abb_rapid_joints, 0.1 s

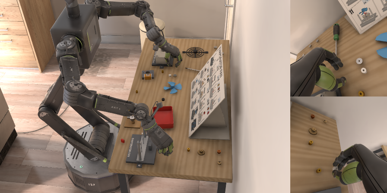R joints 91 70 -107 73 69 -45 46, 551 -562 920, 1 0 -100, 87 -50 0, 5, tips 16 36 124, 24 58 125, 7 55 125, -10 42 56, -22 42 51. L joints 71 36 -84 108 38 -80 78, 515 109 905, 0 -1 -100, -100 -6 0, 26, tips 15 -27 124, 24 -67 125, 7 -67 125, -10 -40 67, -21 -39 60. Torso joints 437. Base. Camera 726 -1643 2193, -17 74 -65, 98 16 -7
T_ROB_R: MoveAbsJ [91.0,70.1,-106.9,72.6,68.7,-45.0,45.9], vmax, fine, tool0;
T_ROB_R: g_MoveTo 4.9;
T_ROB_R: Set_thumb [15.8,36.4,124.0];
T_ROB_R: Set_index [23.9,57.7,125.4];
T_ROB_R: Set_middle [6.8,55.0,125.4];
T_ROB_R: Set_ring [-10.2,41.7,56.4];
T_ROB_R: Set_little [-21.8,41.6,50.9];
T_ROB_L: MoveAbsJ [70.8,36.3,-84.0,107.9,37.5,-80.0,78.1], vmax, fine, tool0;
T_ROB_L: g_MoveTo 25.6;
T_ROB_L: Set_thumb [15.0,-26.7,124.5];
T_ROB_L: Set_index [23.6,-67.5,125.3];
T_ROB_L: Set_middle [6.5,-67.1,125.4];
T_ROB_L: Set_ring [-9.8,-40.1,66.6];
T_ROB_L: Set_little [-21.3,-38.6,59.7];
Set_torso [436.7];
Set_base [0.0,0.0,0.0];

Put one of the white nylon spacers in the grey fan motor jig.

T_ROB_R: MoveAbsJ [92.0,74.9,-105.5,77.9,73.6,-43.5,33.5], vmax, fine, tool0;
T_ROB_R: g_MoveTo 0.0;
T_ROB_R: Set_thumb [14.8,45.4,121.0];
T_ROB_R: Set_index [22.7,53.0,123.5];
T_ROB_R: Set_middle [6.3,50.9,123.5];
T_ROB_R: Set_ring [-10.3,42.7,55.9];
T_ROB_R: Set_little [-21.3,41.2,51.4];
T_ROB_L: MoveAbsJ [71.3,37.8,-83.9,108.7,40.3,-74.0,69.6], vmax, fine, tool0;
T_ROB_L: Set_thumb [15.1,-26.5,124.5];
T_ROB_L: Set_index [23.6,-67.2,125.3];
T_ROB_L: Set_middle [6.5,-67.3,125.5];
T_ROB_L: Set_ring [-9.8,-40.1,66.8];
T_ROB_L: Set_little [-20.7,-38.8,60.0];
